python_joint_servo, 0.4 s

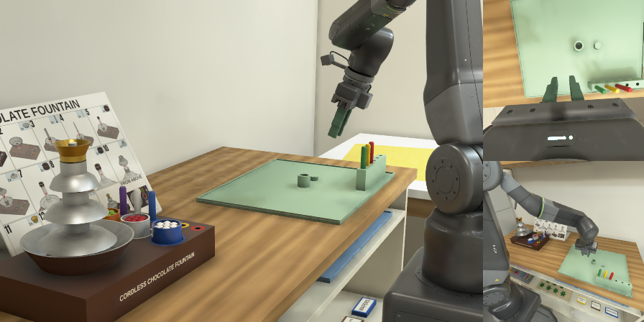R joints 41 24 91 17 51 -50, 419 -324 1010, 35 1 -94, 1 -100 -1, 22. Torso joints 441. Base. Camera -85 1093 1296, 46 -86 -23, -88 -47 0
arm.servo_j([0.712, 0.415, 1.590, 0.304, 0.890, -0.880])
arm.gripper.move(0.022)
torso.move(0.441)
base.move(0.000, 0.000, 0.000)

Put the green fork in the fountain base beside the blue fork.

arm.servo_j([0.908, 0.531, 1.443, 0.336, 0.974, -1.075])
